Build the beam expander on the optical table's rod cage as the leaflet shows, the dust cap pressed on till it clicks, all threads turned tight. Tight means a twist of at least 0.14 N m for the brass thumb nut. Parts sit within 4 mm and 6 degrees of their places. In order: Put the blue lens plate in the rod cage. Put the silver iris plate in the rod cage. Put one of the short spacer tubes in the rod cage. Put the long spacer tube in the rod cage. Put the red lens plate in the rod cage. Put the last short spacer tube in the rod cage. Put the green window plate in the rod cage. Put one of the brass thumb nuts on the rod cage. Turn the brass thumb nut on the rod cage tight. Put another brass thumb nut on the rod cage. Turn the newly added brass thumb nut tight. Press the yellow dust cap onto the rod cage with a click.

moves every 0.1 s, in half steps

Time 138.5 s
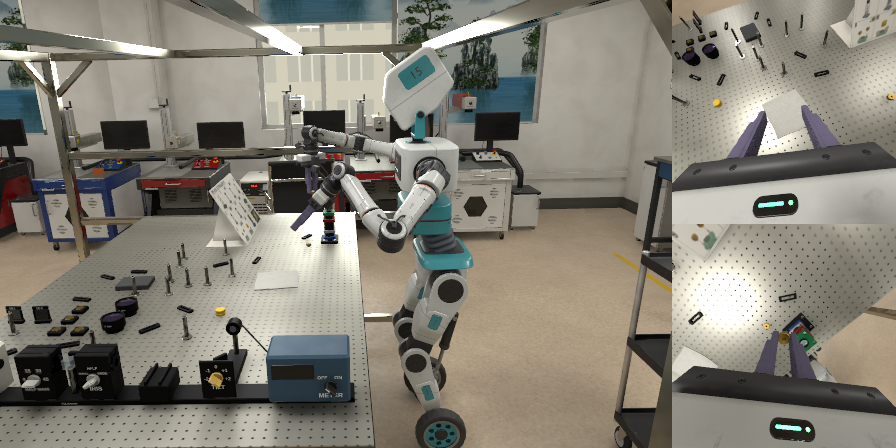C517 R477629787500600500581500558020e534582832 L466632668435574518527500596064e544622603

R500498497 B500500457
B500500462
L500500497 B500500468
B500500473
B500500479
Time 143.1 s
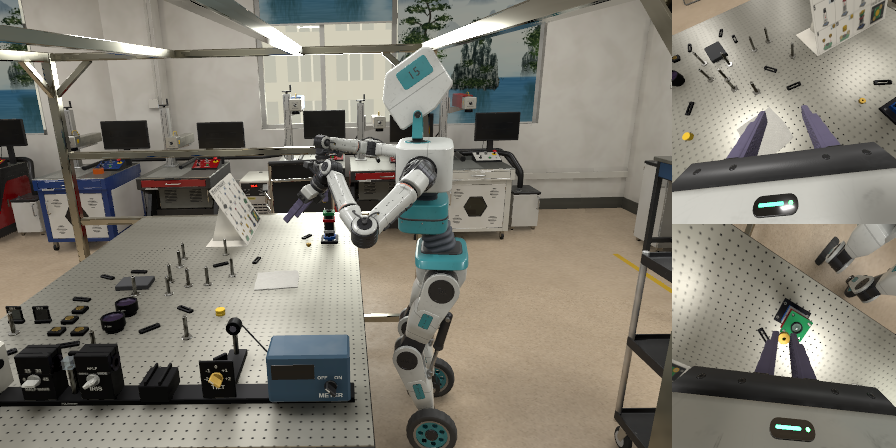C517 R489641791500600500539500408020e547588836 L460632691439574529543500590064e526621613

R500530500500490500500
R500520500
R500506500500500500500
hold
hold
hold
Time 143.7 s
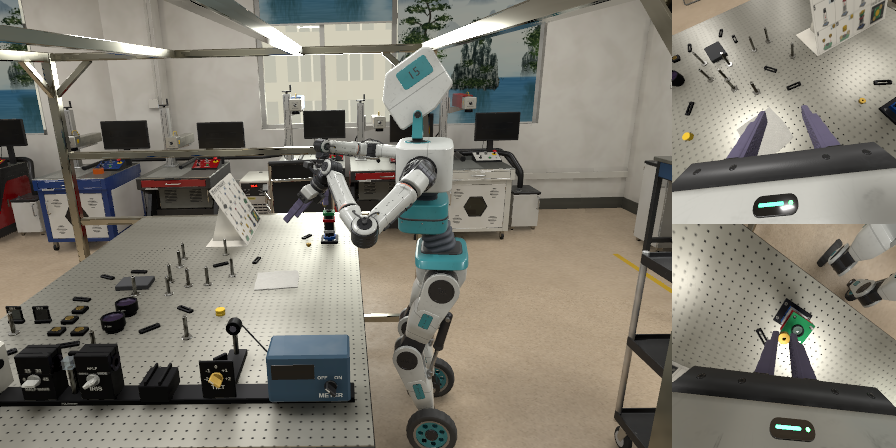C517 R489645791501600500540500408020e547590836 L460632691439574529543500590064e526621613

hold
hold
R500504500500490500500
R500508500500480500500
R500512500500484500500
R500514500500492500500
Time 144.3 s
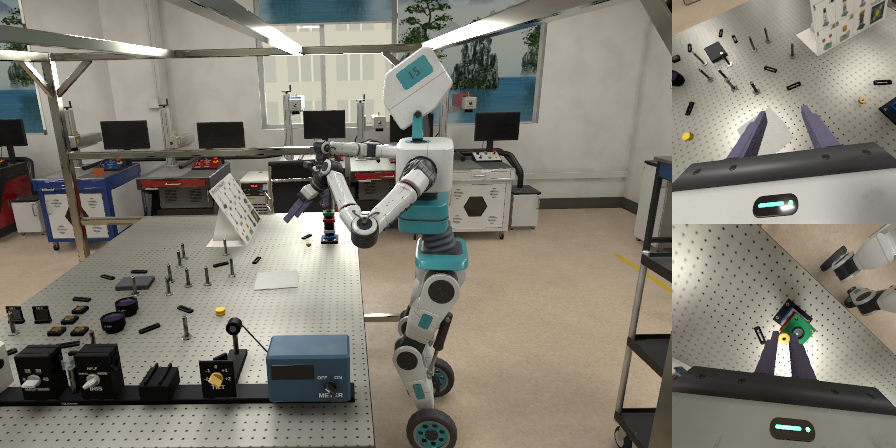C517 R489647791501600500549500413020e547591836 L460632691439574529543500590064e526621613

hold
hold
hold
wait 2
R497500500
hold
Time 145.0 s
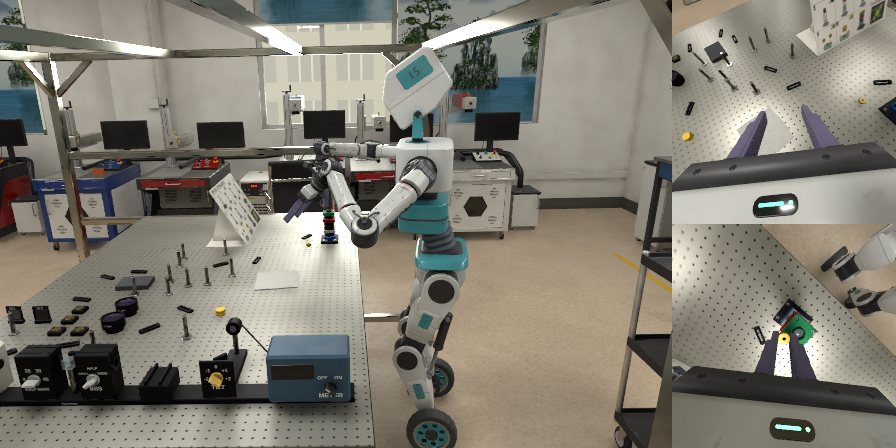C517 R489648791501600500550500413020e547591836 L460632691439574529543500590064e526621613

hold
R500508500
R500514500500508500500
R500512500500544500500e501496502
R500506500501582502500e501496502
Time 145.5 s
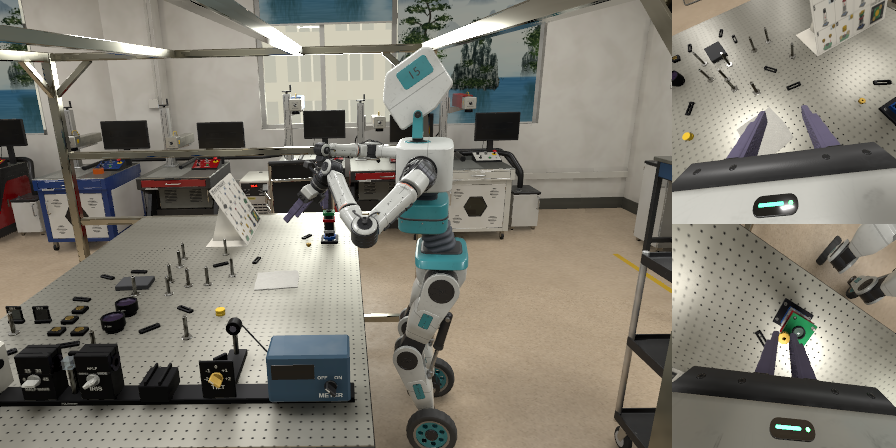C517 R489649791500600500529500404020e547591836 L460631691439574529543500590064e526621613

R500506500501598502500
R500506500500602500500
R499504498500602500500
R499504498500602500500
R499504498500602500500
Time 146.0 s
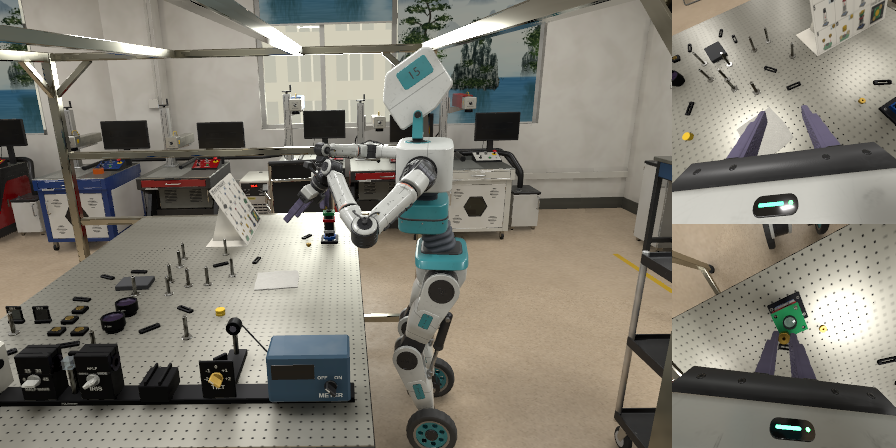C517 R489649791500600501437501422020e547592836 L460632691439574529543500590064e526621613

R499504498498604501500
R499504498498604501500
R497504497500602500500
R497504497500602500500
R497504497498604501500
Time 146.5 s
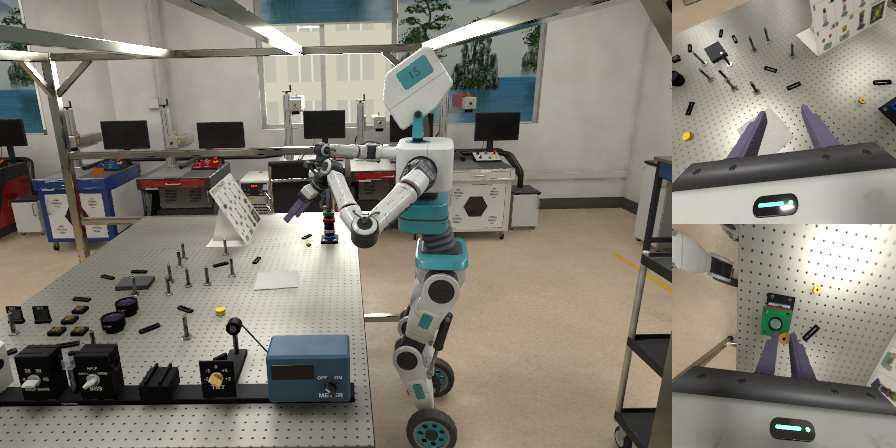C517 R489649791501600501400501509020e547593836 L460631691439574529543500590064e526621613

R497504497500604503500
R497504497500602503500
R496504498500602503500
R496504498498602501500e501498502
R496504498500602500500
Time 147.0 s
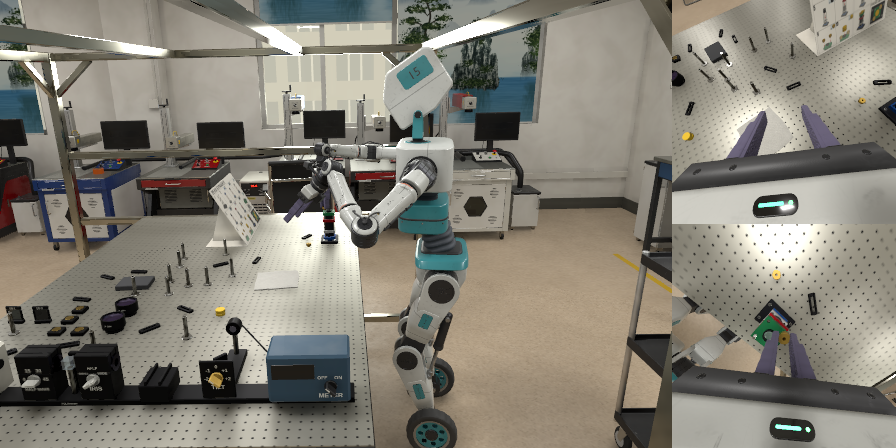C517 R489649791501600500451500587020e547594836 L460632691439574529543500590064e526621613

R496504498501604502500
R496504498501604502500
R494504500501602502500
R494504500501602502500
R494504500501604502500
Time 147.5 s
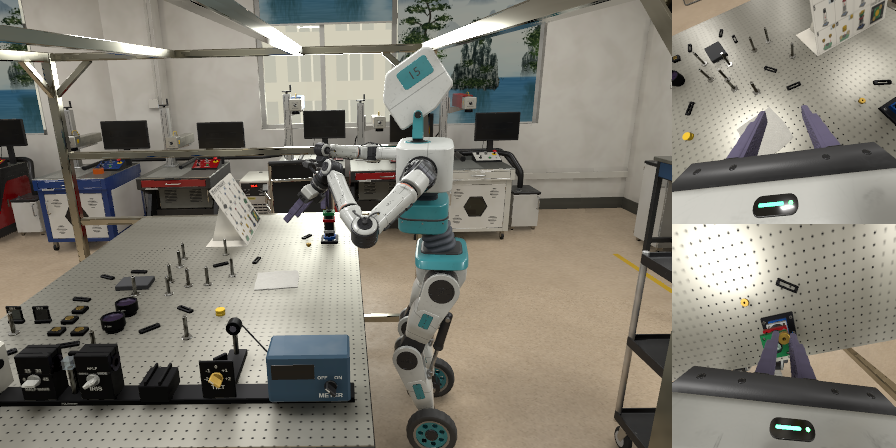C517 R489649791501600500545500589020e547594836 L460631691439574529543500590064e526622613

R494504500501604502500
R496504501501602502500
R496504501501602502500
R496504501501604502500
R496504501501604502500
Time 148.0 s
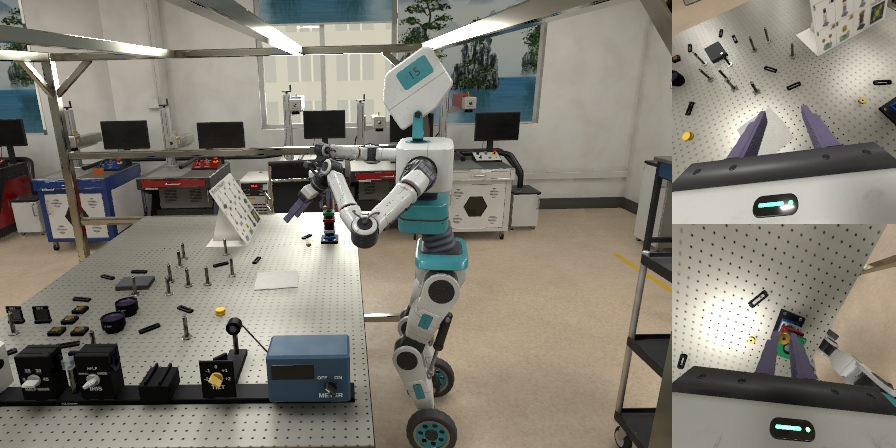C517 R489649791500600500599500512020e547596836 L460632691439574529543500590064e526622613

R496504501501604502500
R496504501501602502500
R497504500500596500500
R498504501500560500500
hold
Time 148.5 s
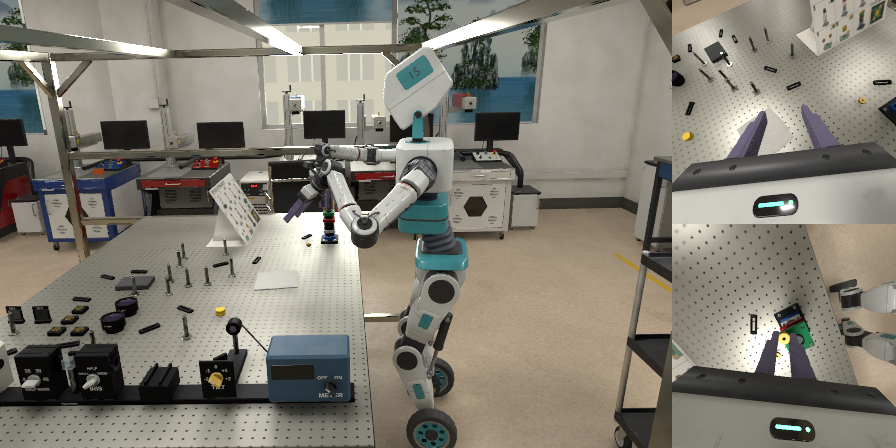C517 R489649791500600500581500442020e547597836 L460632691439574529543500590064e526621613

R498502501500504500500
hold
hold
R498504501500494500510
R498504501500482500500
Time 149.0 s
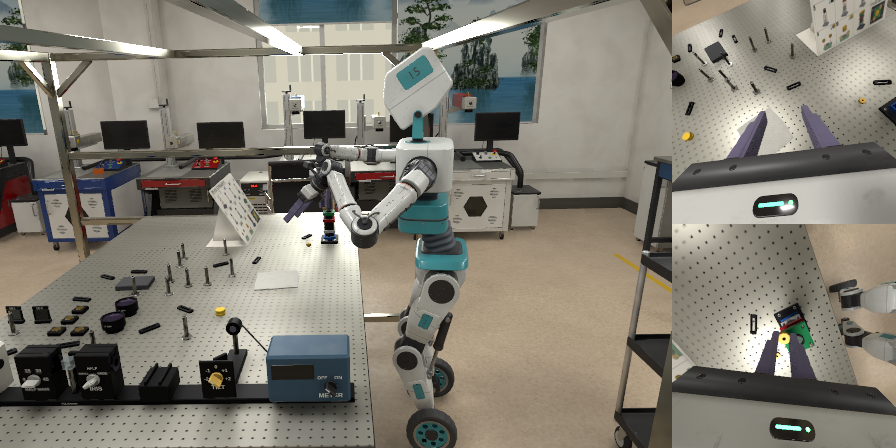C517 R489649791500600500583500444020e547597836 L460632691439574529543500590064e526621613

R498502501500446500500
R498502501500410500500
R498502501500394500500
R500502500500392500500e503490503
R500500500500392500500
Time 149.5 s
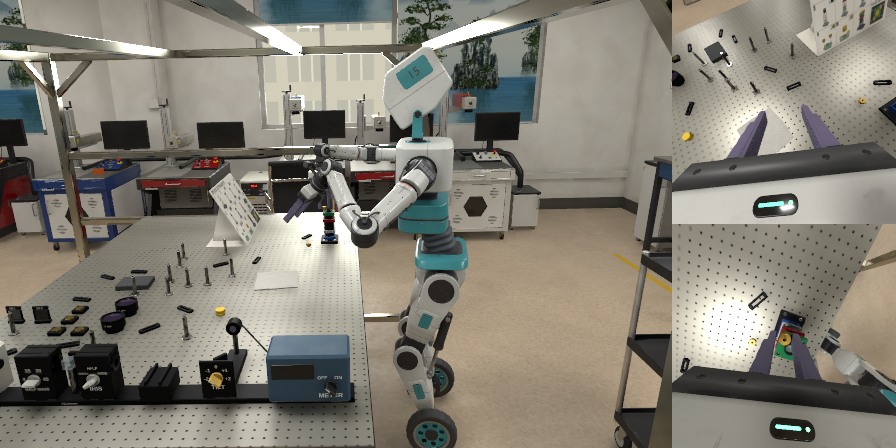C517 R489650791501600500596499528030e547596836 L460631691439574529543500590064e526621613

R500498500500392500500
R500500500500392500500
R500500500500392500500
R500500500500392500500
R500500500498394501500
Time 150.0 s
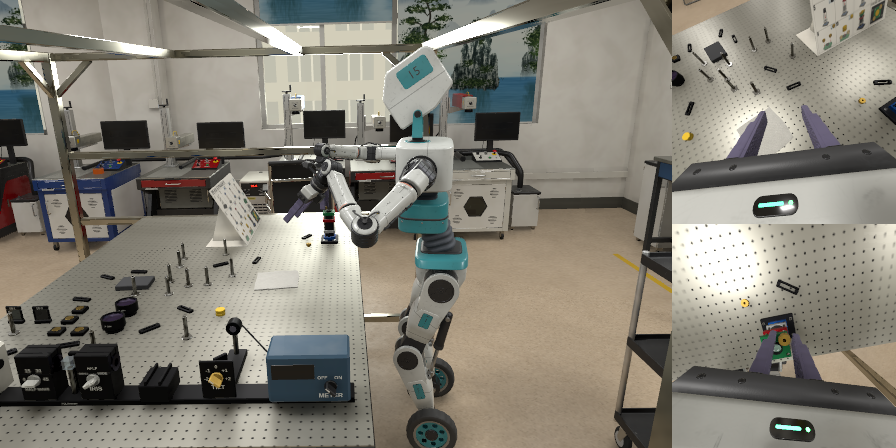C517 R489649791500600501525499597030e547595836 L460632691439574529543500590064e526621613

R500500500499394498500
R500498500499392498500
R500498500500392500500
R500500500500392500500
R500500500500392500500
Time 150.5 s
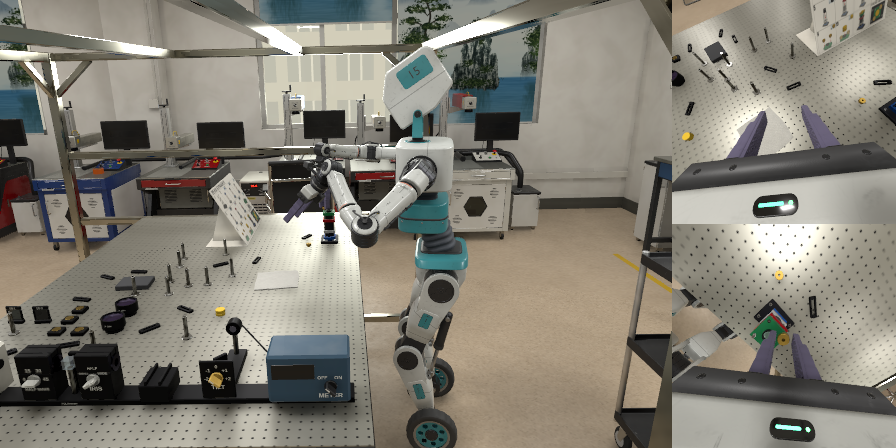C517 R489649791500600501429500571030e547594836 L460632691439574529543500590064e526621613

R500500500500392500500
R500500500499392498500
R500500500499392498500
R500500500500392500500
R500500500500392500500
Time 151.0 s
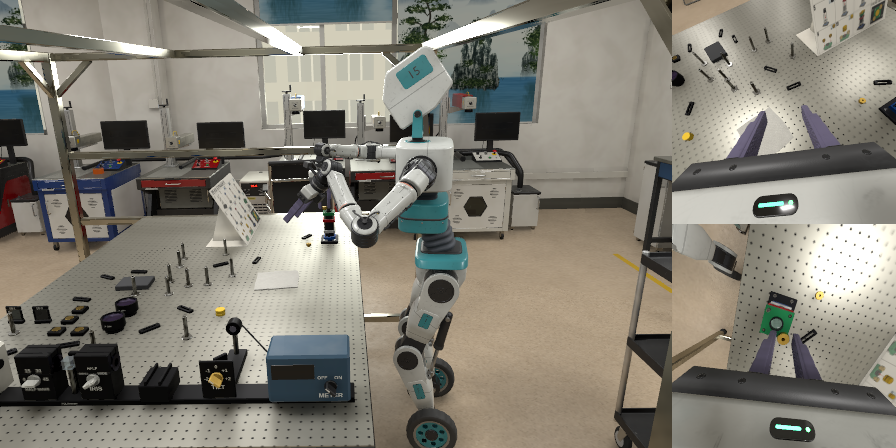C517 R489649791500600500403500475030e547593836 L460632691439574529543500590064e526621613

R500500500500394500500
R500500500500394500500
R500498500499392498500
R500498500499392498500
R500500500500392500500
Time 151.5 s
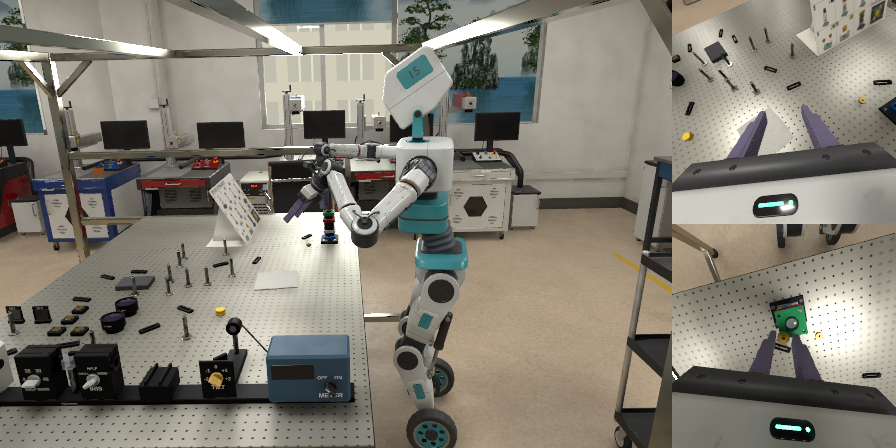C517 R489649791500600500472500404030e547592836 L460632691439574529543500590064e526621613

R500500500500392500470
R500500500500392500500
R500500500500400500500
R500500500500444500500
R500500500500498500500
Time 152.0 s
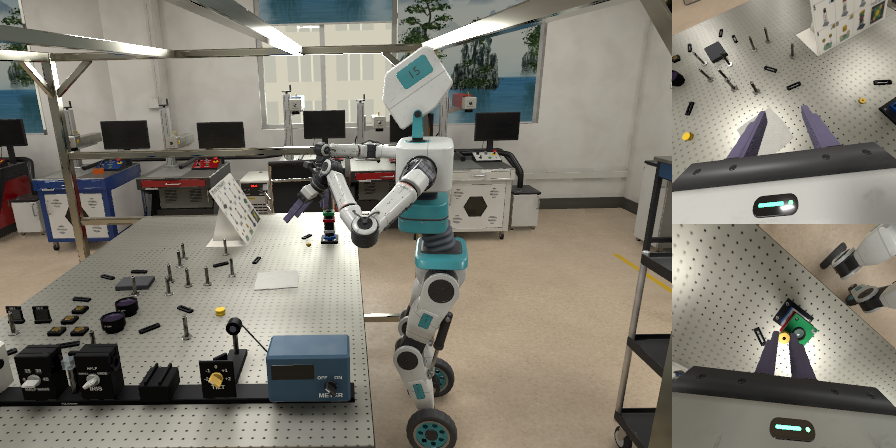C517 R489649791500600500546500411020e547592836 L460632691439574529543500590064e526621613

R500500500500550500500
R500500500500590500500
R500500500500606500500e501496502
R500500500500608500500
R500500500500608500500
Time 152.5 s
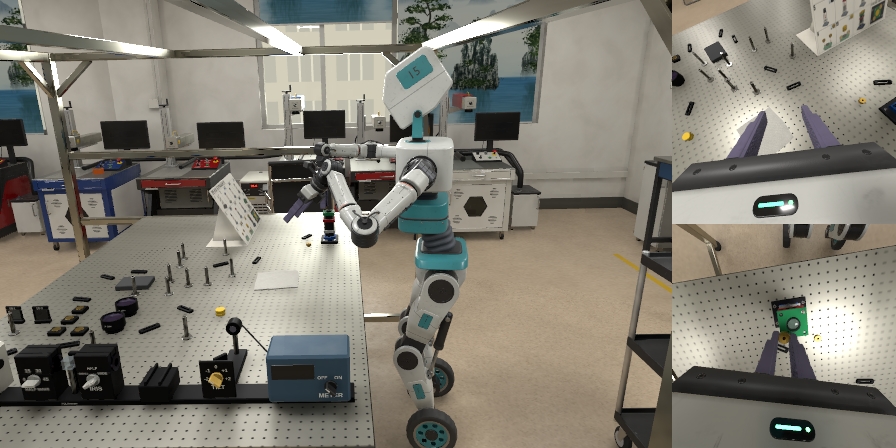C517 R489649791500600500460500408020e547592837 L460632691439574529543500590064e526621613

R500500497500608500500
R500500497500608500500
R500500497500608500500
R499500496500608500500
R499500496500606500500
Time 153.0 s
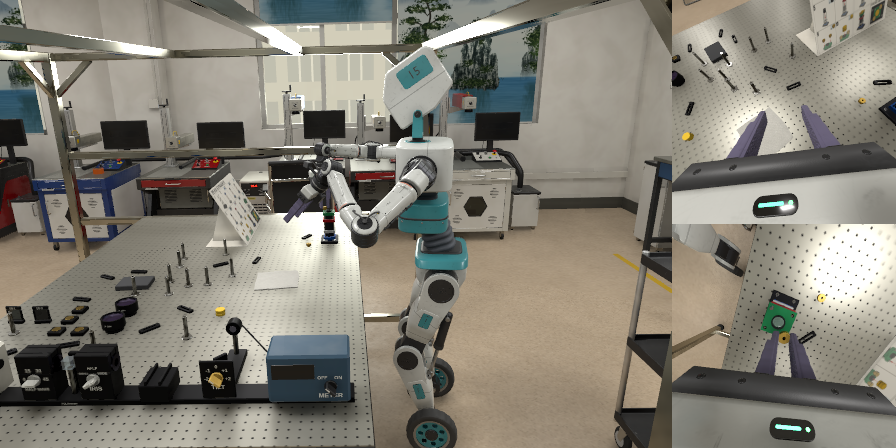C517 R489649791500600500401500488020e548593837 L460632691439574529543500590064e526621613

R497500497500606500500
R496500495500608500500
R496500495500608500500
R496498495500608503500e501498502
R495498497500608503500
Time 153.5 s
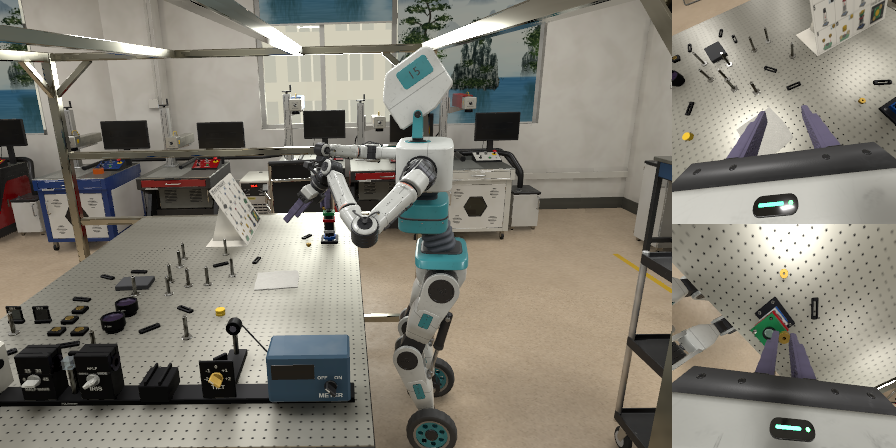C517 R490649791501600500439500579020e547593836 L460632691439574529543500590064e526621613

R495498497500608503500
R495498497500608503500
R493498498501608502500
R493498498503608503500
R494498500503608503500
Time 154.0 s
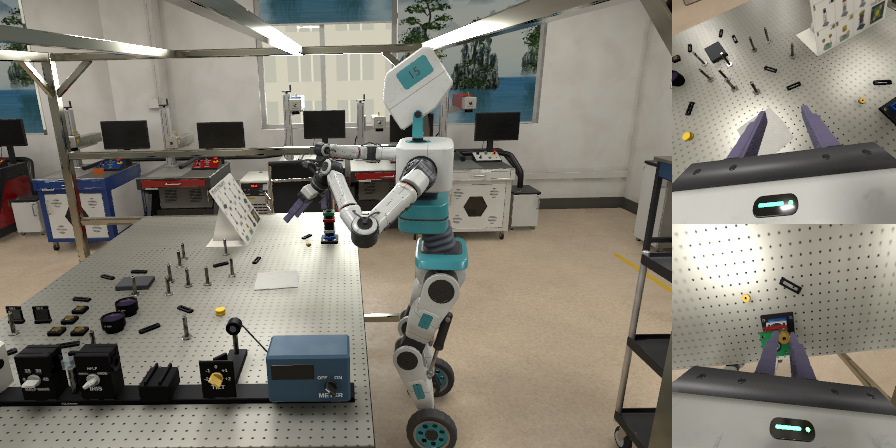C517 R490649791501600500537499593020e547595836 L460631691439574529543500590064e526621613

R494498500501608502500
R494498500501608502500
R494498500501608502500
R496498501501608502500e501498502
R496498501501608502500
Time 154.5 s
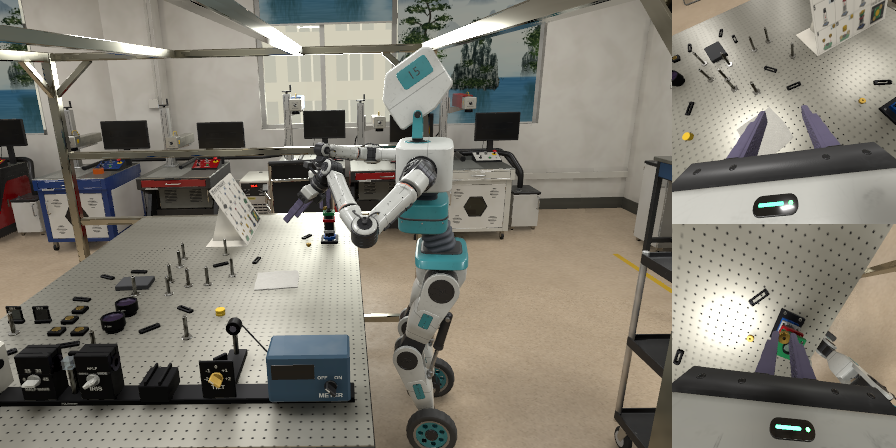C517 R489649790501600499599499516020e547596836 L460632691439574529543500590064e526621613

R496498501503610500500
R497498503503610500500
R497498503501600502500
R498498501501562502500
R498498501
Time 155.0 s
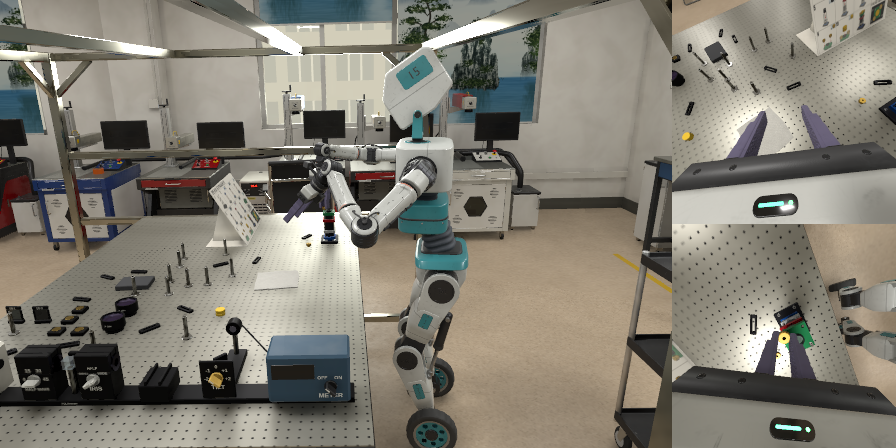C517 R489649791501600500580499440020e547597836 L460632691439574529543500590064e526621613

hold
hold
R498498501501494502510
R498498501501482502500
R498498501501446502500
R498498501500410500500
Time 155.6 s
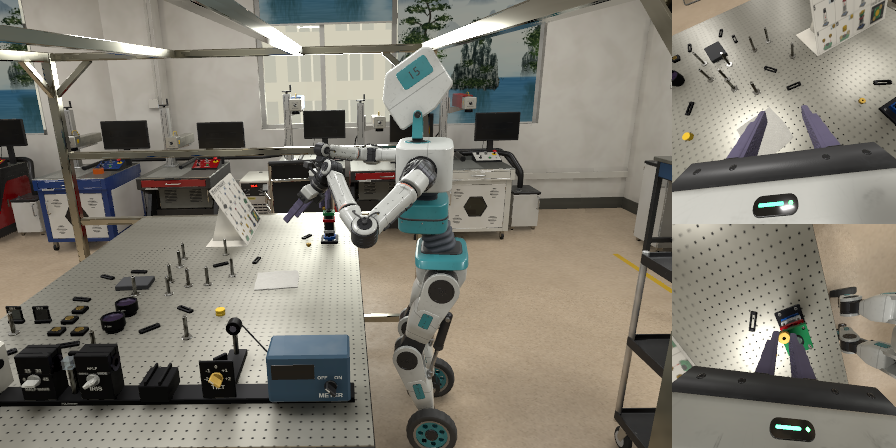C517 R489649790501600500591499458020e547596836 L460632691439574529543500590064e526621613

R498498501500394500500
R500500500500392500500
R500500500500392500500
R500502500500392500500
R502502499500392500500
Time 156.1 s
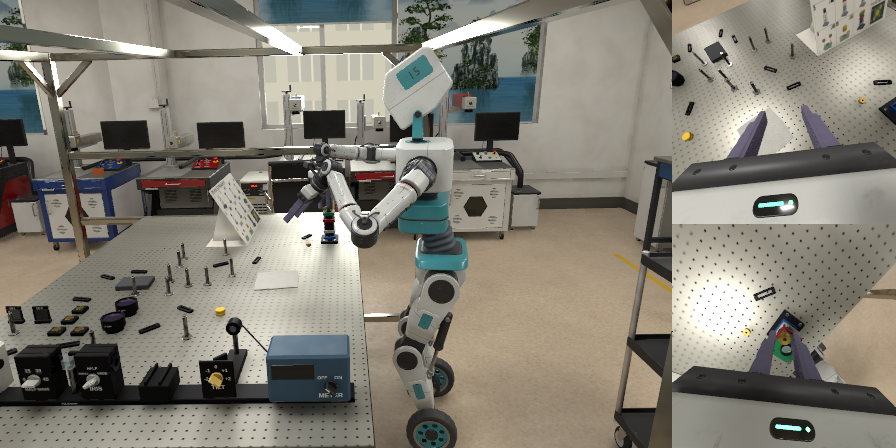C517 R489649791501600500583499556030e547595836 L460632691439574529543500590064e526621613

R502500499498392501500
R500498500498392501500
R500500500500392500500
R500500500500392500500
R500500500500392500500
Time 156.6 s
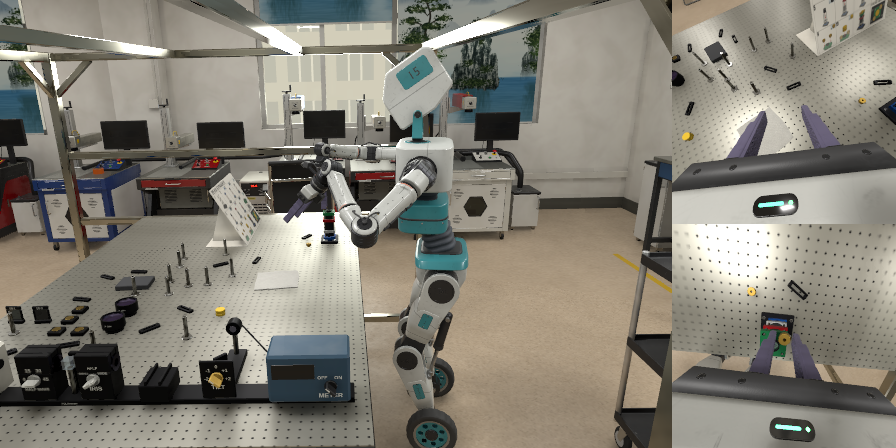C517 R489649791500600500494500600030e547594836 L460632691439574529543500590064e526621613

R501500502500392500500
R500500500499392498500
R500500500499394498500
R500500500500394500500e501492502
R500500500500392500500
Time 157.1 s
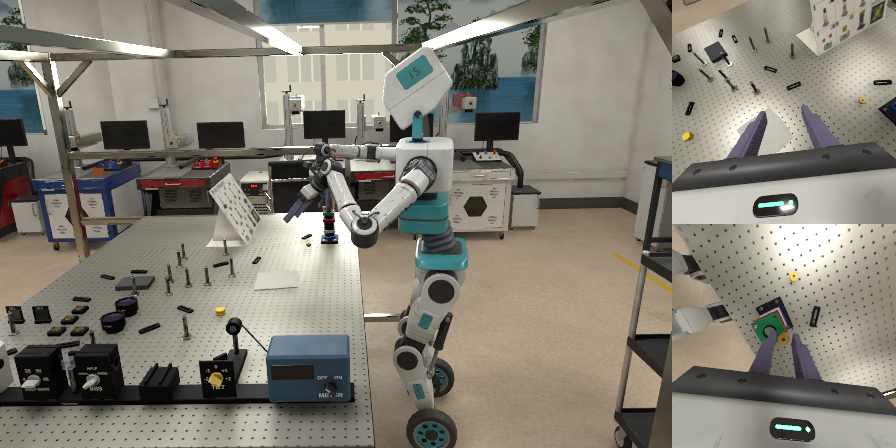C517 R489649791500600500411500546030e547593836 L460632691439574529543500590064e526621613

R500500500500392500500
R500500500500392500500
R498500501500392500500
R500500500500392500500
R500500500500392500500
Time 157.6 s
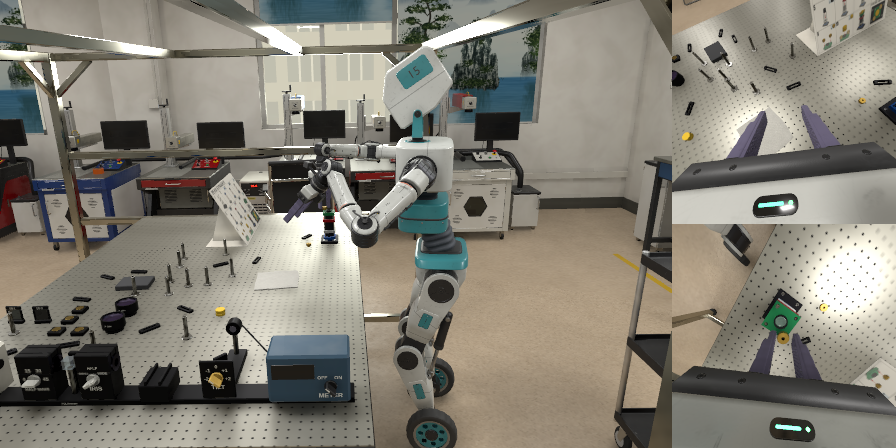C517 R489649791500600500415500447030e547593836 L460632691439574529543500590064e526621613

R500500500500392500500
R500500500499392498500
R500500500499392498500
R500500500500392500471
R500500500500392500500
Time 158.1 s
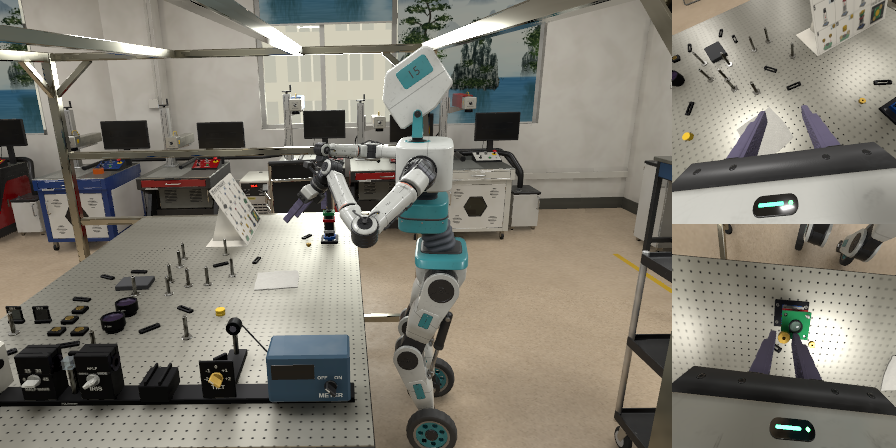C517 R489649791500600500503500400030e547592836 L460632691439574529543500590064e526621613

R500500500500402500500
R500500500500444500500
R500500500501496502500
R500500500501550502500
R500500500500590500500
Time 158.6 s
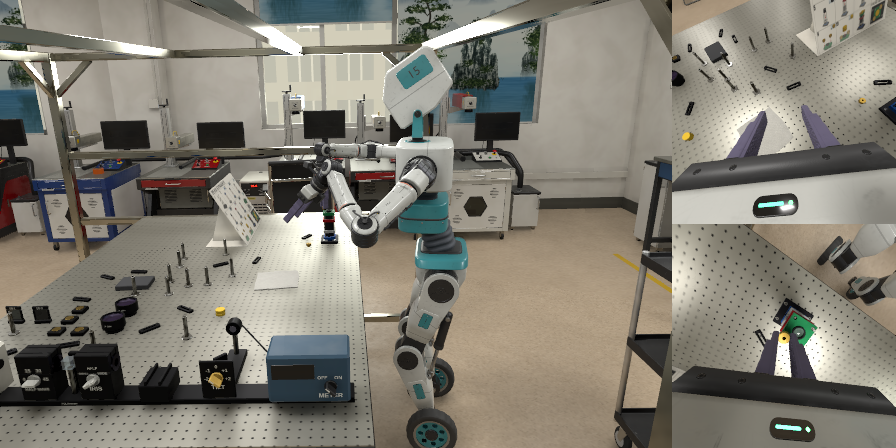C517 R489649791500600500531500405020e547592836 L460632691439574529543500590064e526621613

R500500500500606500500
R500500500500608500500e500498500
R499500498500608500500
R499500498500608500500
R499500498500608500500
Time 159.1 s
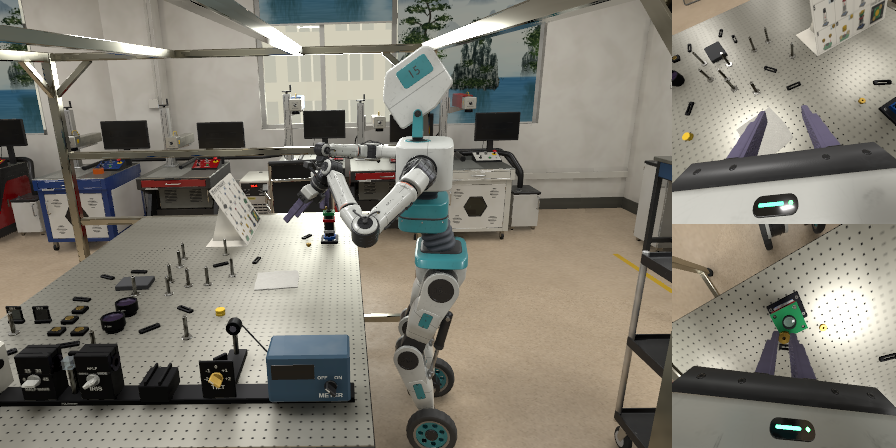C517 R489649791500600500434500425020e547592836 L460632691439574529543500590064e527621613

R500500497500608500500
R497500497500608500500
R497500497500608500500
R497500497501608502500e496494498
R497500497501608502500
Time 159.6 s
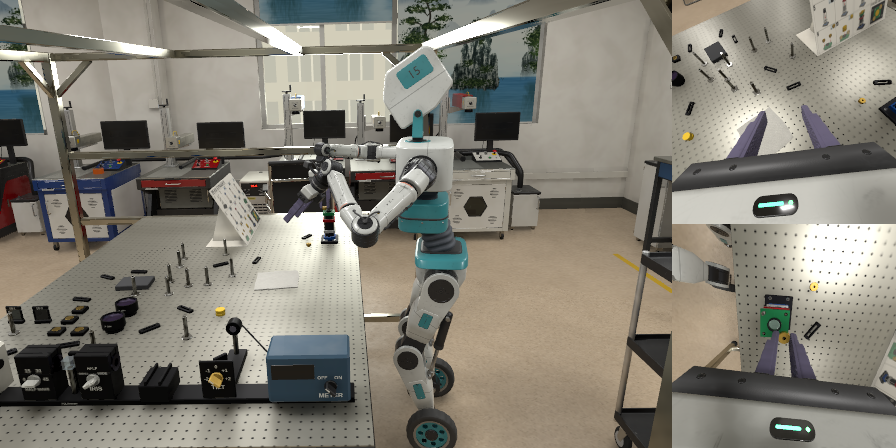C517 R489649791501600501402501519020e547593836 L460632691439574529543500590064e526622613

R496500495498608501500
R496500495498608501500
R495498497500608503500
R495498497500608503500
R495498497500608503500
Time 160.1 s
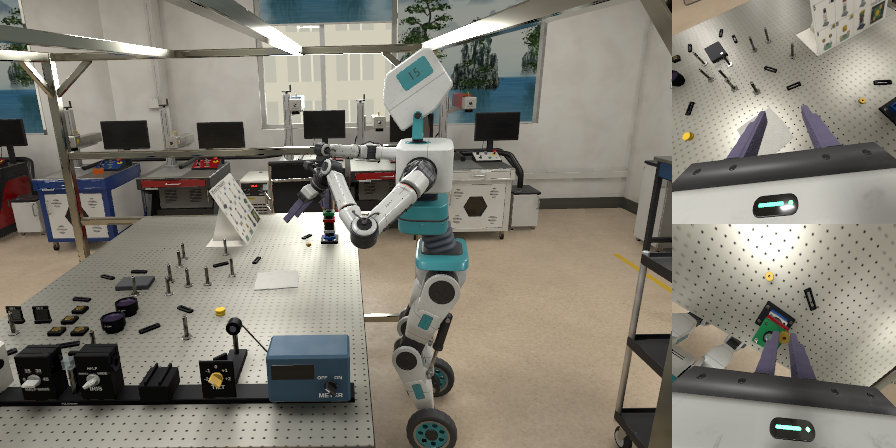C517 R490649791501600500466500594020e547593836 L460632691439574529543500590064e526622613

R493498498501608502500
R494498500501608502500
R494498500503608503500
R494498500503608503500
R494498500503608503500
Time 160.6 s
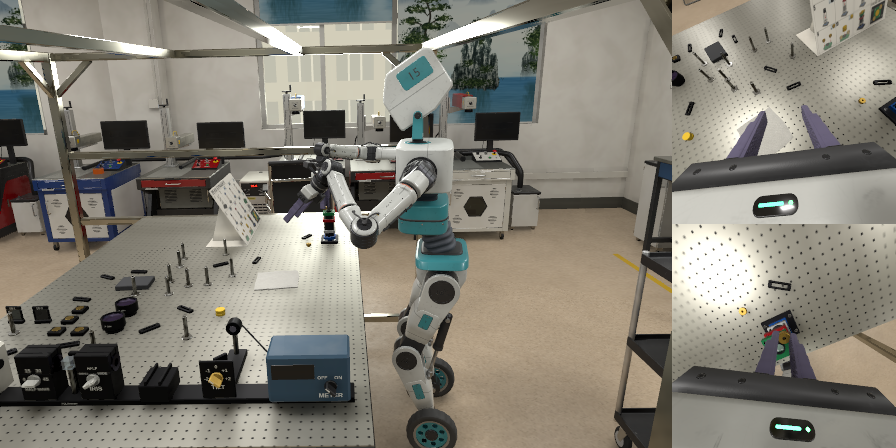C517 R489649791501600500564499577020e547595836 L460632691439574529543500590064e526622613

R496498501501608502500
R496498501501608502500
R496498501501608502500
R496498501501608502500
R496498501501608502500
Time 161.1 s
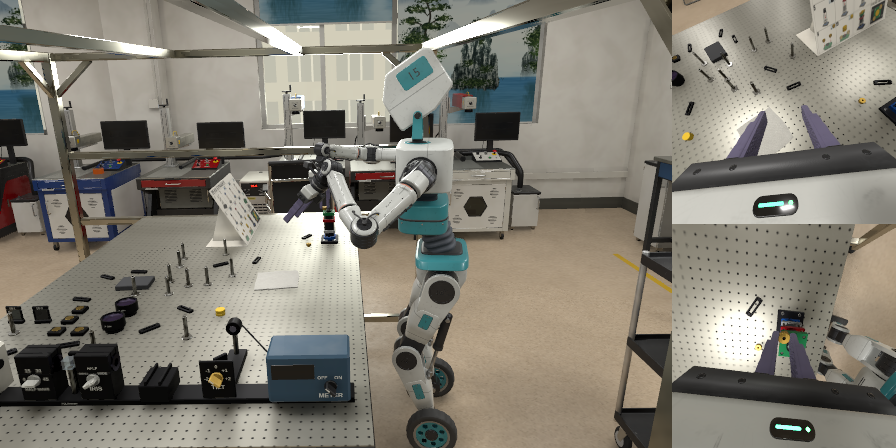C517 R489649791501600500599499485020e547596836 L460632691439574529543500590064e526622613

R497498503501600502500
R498498501501562502500
R498498501501522502500
hold
hold
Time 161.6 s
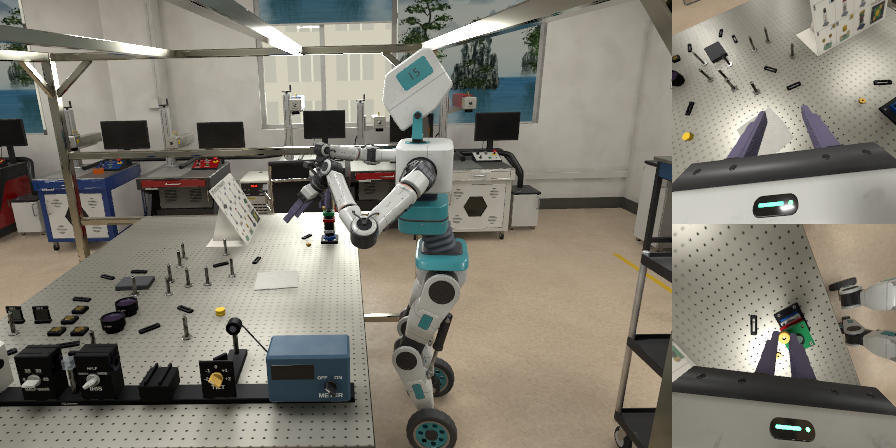C517 R489649791501600500580499440020e547597836 L460632691439574529543500590064e526622613

R498498501500494500510
R498498501500482500500
R498498501501446502500
R498498501501410502500
R500500500500394500500
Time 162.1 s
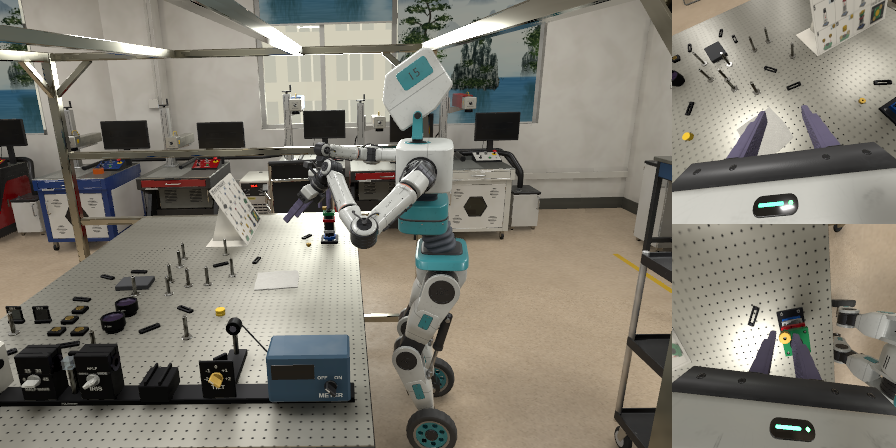C517 R489649791500600500597500476030e547596836 L460632691439574529543500590064e526622613

R500500500500392500500
R500500500500392500500
R502500499500392500500e503488503
R500500500500392500500
R500500500500392500500
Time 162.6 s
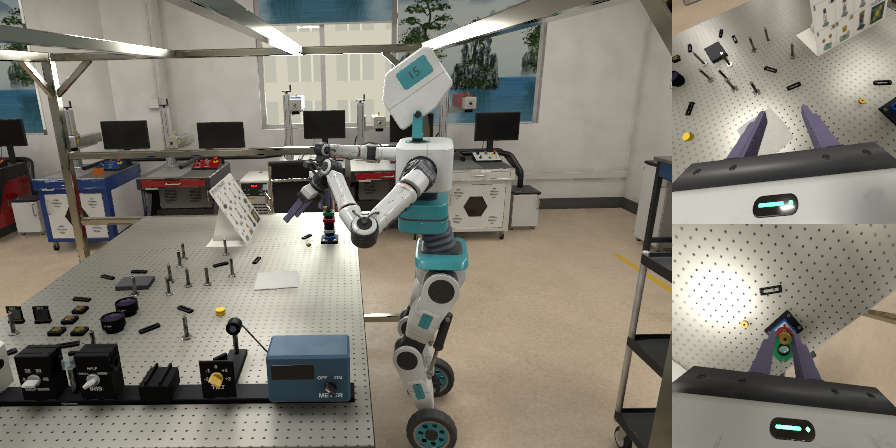C517 R489649791500600500570500571030e547594836 L460631691439574529543500590064e526621613

R500502500499392498500
R500500500500392500500
R500500500500392500500
R500500500500392500500
R500500500500392500500
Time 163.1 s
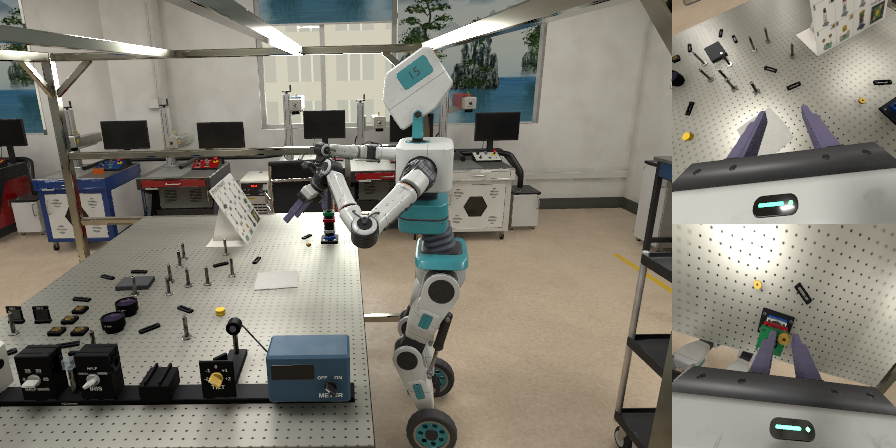C517 R489649791500600500474500597030e547594836 L460632691439574529543500590064e526621613

R500500500500392500500
R500500500499392498500
R500500500499392498500
R500500500500392500500
R500500500500392500500
